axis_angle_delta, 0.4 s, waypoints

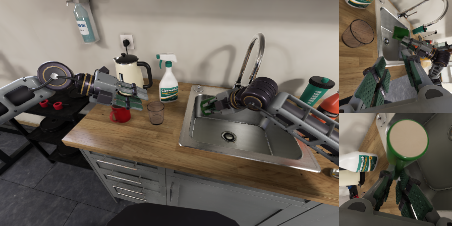R 619 -107 288, 59 40 -70, -59 -39 -71, 14. L 509 162 386, 34 -80 -50, 12 -49 87, 36. Camera 110 11 685, 75 9 -66, 12 -99 0

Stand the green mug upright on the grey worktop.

right position: -6.0 4.6 9.9; rotation: 0.72 -0.36 0.59 25.6; gripper: 0.0
left position: -0.6 -6.5 2.9; rotation: -0.97 0.21 0.09 23.7
